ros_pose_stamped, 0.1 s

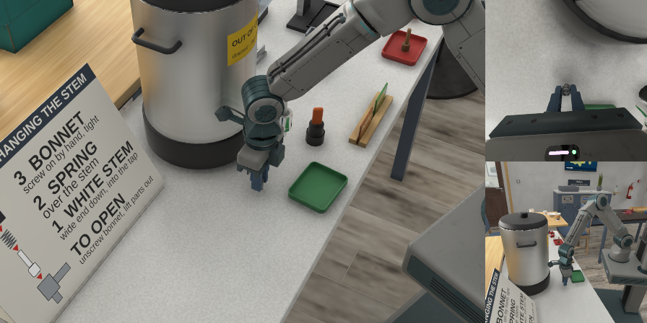R 471 319 37, 1 -1 -100, 36 -93 1, 16. Camera -207 962 1105, 51 -45 -73, -66 -76 1
pose: {position: {x: 0.4705, y: 0.3193, z: 0.0373}, orientation: {x: 0.983, y: 0.183, z: 0.002, w: 0.003}}
gripper: {position: 0.0164}

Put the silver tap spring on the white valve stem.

pose: {position: {x: 0.4704, y: 0.3194, z: 0.0788}, orientation: {x: 0.983, y: 0.182, z: 0.001, w: 0.003}}
gripper: {position: 0.0105}
